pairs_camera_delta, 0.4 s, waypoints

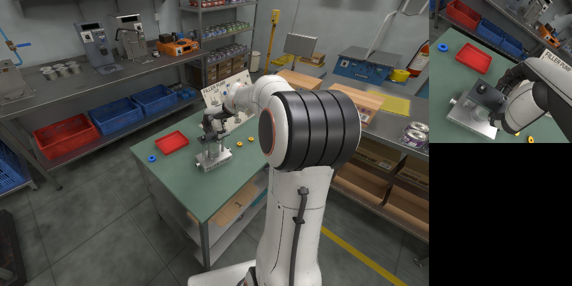R -4 -36 886, -2 73 68, -54 -58 61, 50, tips 21 31 176, 34 102 178, 9 103 178, -14 60 80, -31 59 73. Base. Head -13 42. Camera 743, 0 -74 -67

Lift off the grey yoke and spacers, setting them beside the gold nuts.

position x=+4 y=-48 z=-40 rotation rx=+0.0 ry=-0.1 rz=+0.0 grip=-15 thumb thumb_x=+2 thumb_y=+26 thumb_z=-6 index index_x=-2 index_y=-14 index_z=-3 middle middle_x=+0 middle_y=-13 middle_z=-4 ring ring_x=+0 ring_y=+0 ring_z=+0 little little_x=+1 little_y=+0 little_z=+0 | base forward=+0 left=+0 turn_left=+0.0 | head pan=-0.1 tilt=+0.0
